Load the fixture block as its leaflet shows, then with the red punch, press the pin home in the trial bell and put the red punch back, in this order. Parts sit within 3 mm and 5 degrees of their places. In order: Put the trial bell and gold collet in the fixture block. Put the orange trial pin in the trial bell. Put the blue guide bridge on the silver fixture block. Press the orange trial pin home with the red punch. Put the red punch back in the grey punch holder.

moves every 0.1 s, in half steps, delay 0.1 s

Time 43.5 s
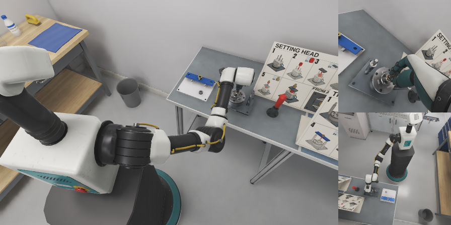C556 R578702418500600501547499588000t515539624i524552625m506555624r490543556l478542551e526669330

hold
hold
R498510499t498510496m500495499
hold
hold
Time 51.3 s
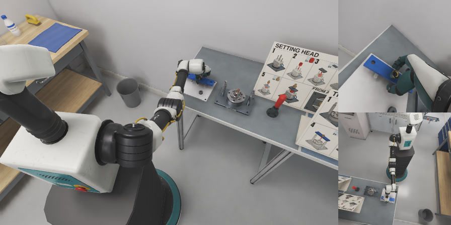C556 R531723459500600500547500588054t515512624i524581625m507581625r490540566l479539560e488667364

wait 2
Rt500506500i500495500m500495500
hold
Ri500495500m500495500
Rt500504500i500495500m500495500
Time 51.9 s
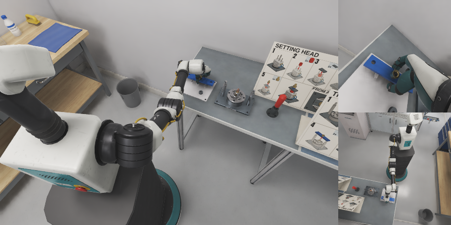C556 R531723459500600500547500588045t515517624i524577625m507577625r490540566l479539560e488667364

Ri500495500m500495500
Rt500503500i500496500m500495500
Rt500503500i500501500m499500500
Rt500503500i500502500m500501500
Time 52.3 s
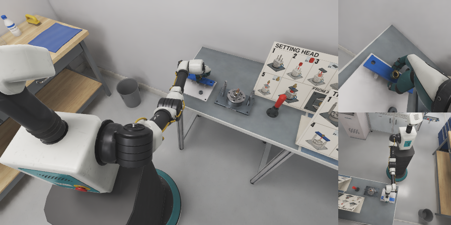C556 R531723459500600500547500588037t515521624i524573625m506573625r490540566l479539560e488667364

Rt500499500i500499500m500499500
Rt501507499i499495500m500495499r500500499l500500499
Rt501515497i499491499m500491498r500500497l501500497
Rt502521495i499489498m500489497
Rr500500497l501500497
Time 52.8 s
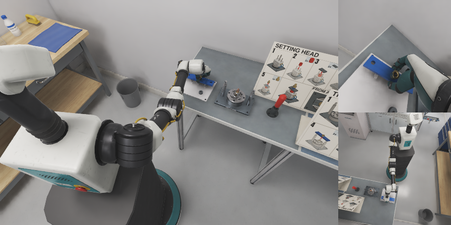C556 R531723459500600500547500588033t515522624i524571625m506571625r490540563l479539557e488667364

Rt502521495i499489498m499489497r500500497l501500497
hold
Ri499489497r500500497l500500498
Rm500489496l500500498
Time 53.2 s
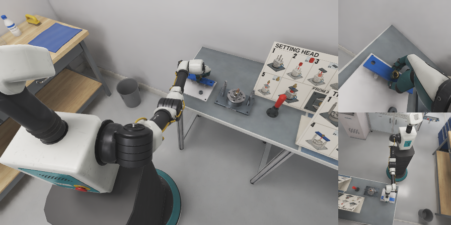C556 R531723459500600500547500588032t515523624i524570625m506570625r491540559l479539554e488667364

R499494497r500501497l500500498
R497478497
R499456497t501521494l500501499
R501432496
R505416491r499501499l500501499
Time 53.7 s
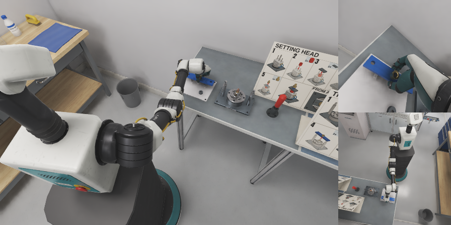C556 R531719459500600500547500588032t515522624i524570625m507570625r491541557l479540552e488668363

R514402482
R525394475
R537396464i499490498r500502499l500501499
R549404453
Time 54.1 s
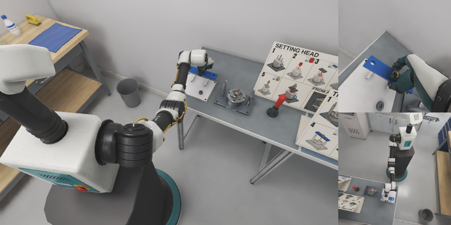C556 R535702455500600500547500588032t515522624i524570625m507570625r490542556l479541552e493668361

R564422441
R574442429
R584466422
R588480419
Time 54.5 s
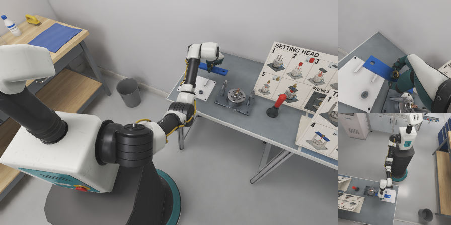C556 R546690446500600500547500588032t515523624i524570625m507570625r490543556l478541551e502669357

R591490416
R590494418
R589496420
R583500426
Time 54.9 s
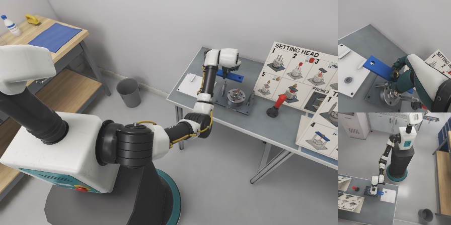C556 R566688429500600500547500588032t515523624i524570625m507570625r490543556l478541551e521668339

R565504443
R543508464
R523504482
R507500492
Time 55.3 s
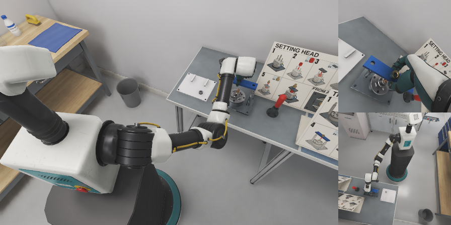C556 R578690419500600500547500588032t515523624i524570625m507570625r490543556l478541551e528665331

hold
hold
R499494497
hold
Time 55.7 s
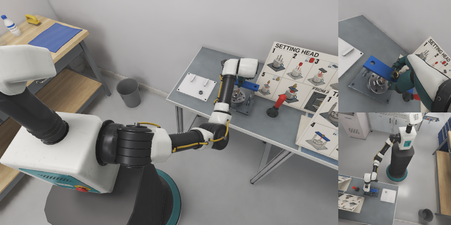C556 R578690419500600500547500588032t515523624i524570625m507570625r490543556l478541551e529665331

hold
hold
R499504497501502498500
R499514496
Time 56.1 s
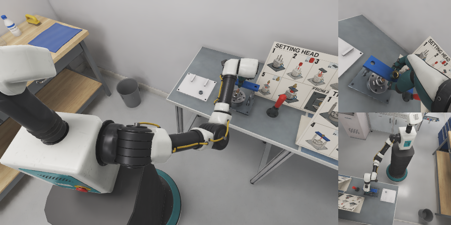C556 R579691418500600500547500588032t515523624i524570625m507570625r490543556l478541551e529666331

R499522496500502500500
R499520497
R498518499
R497518497t503521494
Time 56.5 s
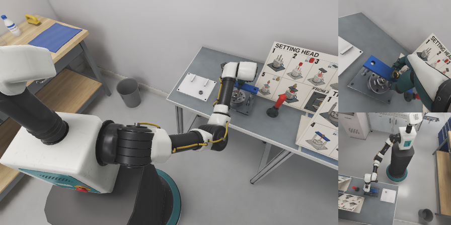C556 R579695418500600500548500588032t515522624i524570625m507570625r490543556l478541551e528667330

R497520497
R499518497
R499510497
hold
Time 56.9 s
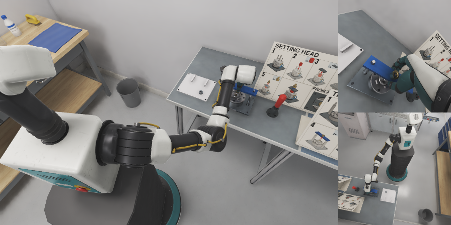C556 R579700418500600500548500588032t515522624i524570625m507570625r490543556l478541551e527668330

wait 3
R498496499t501511498i499495499m500495499
Rt499500500i500499500m500499500
Rt500498500i500502500m500502500
Rt500497500i500504500m500504500
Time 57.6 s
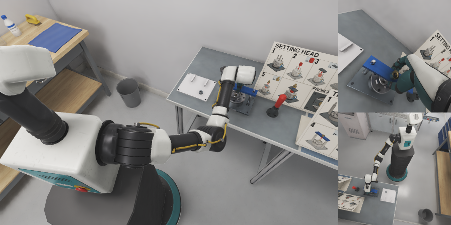C556 R579700418500600500548500588035t515520624i524570626m507571626r490543556l478541551e527668330

R497498497t500492500i500511500m500510500r500499502l500499501
Rt500491500i500509500r500496503l501497503
Rt500495500r500499505l501498505
Rt500499500i500501500r500499504
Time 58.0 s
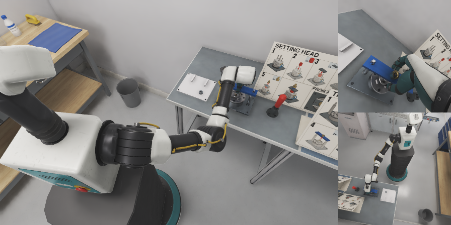C556 R579700418500600500548500588053t515512624i524580626m507580626r490540558l479539553e527668330

Rt500501500m499500500r500501505
Rt500501500l500500502
Rr500500503
Rl500500502
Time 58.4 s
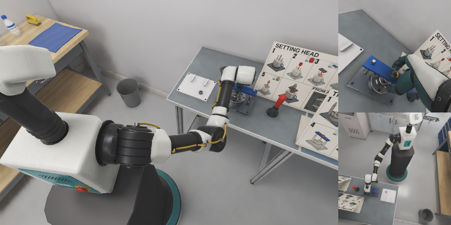C556 R579700418500600500548500588053t515513624i524581626m506581626r490541564l479539557e527668330

Rr500500502
R496492499t500499500i499501500m500501500r500499502l500500502
R496474499
R499452497501502498500
R507426492503508497500
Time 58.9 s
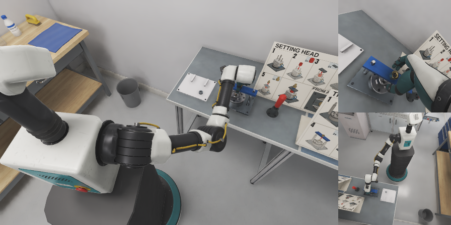C556 R579696418500600500548500588054t515512624i523581626m506581626r490540566l478539559e527667330

R517414487504514495500
R533426477507524492500
R543452472508532490500
R549476468508538488500
